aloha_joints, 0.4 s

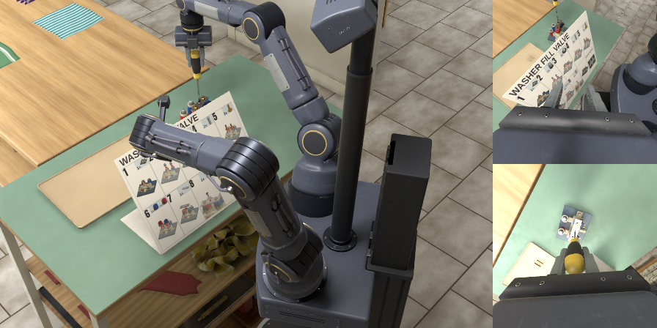R joints 13 36 -25 54 -2 82 44, 516 -500 250, 0 0 -100, -97 -24 0, 29. L joints -21 13 2 102 24 59 -80, 394 -7 340, -1 -67 -74, -100 1 0, 46. Torso joints 585. Base. Camera -93 1092 1383, 20 -70 -68, -97 -25 -2
[-0.358, 0.230, 0.028, 1.782, 0.415, 1.024, -1.393, 0.42, 0.223, 0.624, -0.439, 0.947, -0.039, 1.427, 0.767, 0.26, 0.585, 0.000, 0.000, 0.000]

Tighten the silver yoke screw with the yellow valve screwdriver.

[-0.358, 0.230, 0.028, 1.780, 0.415, 1.025, -1.392, 0.42, 0.136, 0.659, -0.625, 0.948, 0.085, 1.416, 1.686, 0.00, 0.585, 0.000, 0.000, 0.000]
